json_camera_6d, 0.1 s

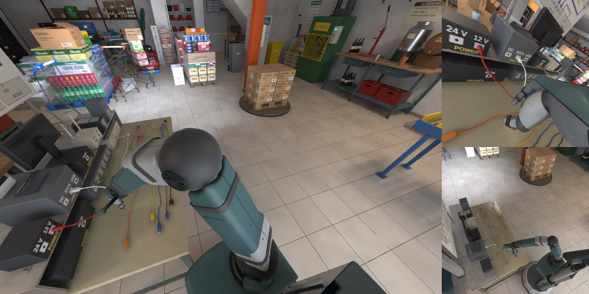R -429 242 618, -10 80 59, -84 -38 37, 14, tips 15 26 124, 16 68 126, 6 43 74. Base. Head -28 42. Camera 766, 0 -74 -67
{"arm": {"position": [-0.429, 0.242, 0.618], "rotation": [-0.525, 0.461, -0.715, -0.845, -0.383, 0.374], "gripper": 0.014, "thumb": [0.015, 0.026, 0.124], "index": [0.016, 0.068, 0.126], "middle": [0.006, 0.043, 0.074]}, "base": [0.000, 0.000, 0.000], "head": [-0.490, 0.734]}

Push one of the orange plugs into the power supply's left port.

{"arm": {"position": [-0.425, 0.243, 0.626], "rotation": [-0.420, 0.580, -0.697, -0.905, -0.327, 0.273], "gripper": 0.014, "thumb": [0.015, 0.027, 0.124], "index": [0.016, 0.067, 0.126], "middle": [0.006, 0.043, 0.074]}, "base": [0.000, 0.000, 0.000], "head": [-0.490, 0.734]}
